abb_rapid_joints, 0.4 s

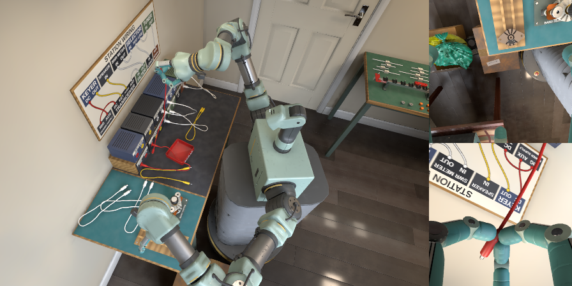R joints 155 33 -99 104 133 -124 36, 467 -206 573, 80 -30 -53, 36 93 1, 4, tips 0 -14 133, 5 4 132, -8 6 132. L joints 120 49 -93 97 -118 136 -89, 458 283 309, 0 0 -100, 0 -100 0, 142, tips 0 82 147, 71 -41 147, -71 -41 147. Torso joints 261. Base. Camera 353 508 1190, -8 -55 -83, -100 6 5
T_ROB_R: MoveAbsJ [154.5,32.7,-99.4,104.1,132.8,-124.0,35.7], vmax, fine, tool0;
T_ROB_R: g_MoveTo 4.3;
T_ROB_R: Set_thumb [0.0,-14.0,132.7];
T_ROB_R: Set_index [5.0,3.7,131.6];
T_ROB_R: Set_middle [-8.1,6.2,131.7];
T_ROB_L: MoveAbsJ [120.3,48.6,-92.9,97.2,-118.0,135.8,-89.3], vmax, fine, tool0;
T_ROB_L: g_MoveTo 142.1;
T_ROB_L: Set_thumb [0.0,82.0,146.6];
T_ROB_L: Set_index [71.1,-41.0,146.5];
T_ROB_L: Set_middle [-71.1,-41.0,146.5];
Set_torso [261.4];
Set_base [0.0,0.0,0.0];

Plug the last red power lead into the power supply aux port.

T_ROB_R: g_MoveTo 0.0;
T_ROB_R: Set_thumb [0.0,-9.8,130.4];
T_ROB_R: Set_index [1.8,0.6,128.6];
T_ROB_R: Set_middle [-5.1,3.2,129.4];
T_ROB_L: MoveAbsJ [120.4,48.5,-92.9,97.2,-118.0,135.9,-89.3], vmax, fine, tool0;
Set_base [0.1,0.1,-0.1];
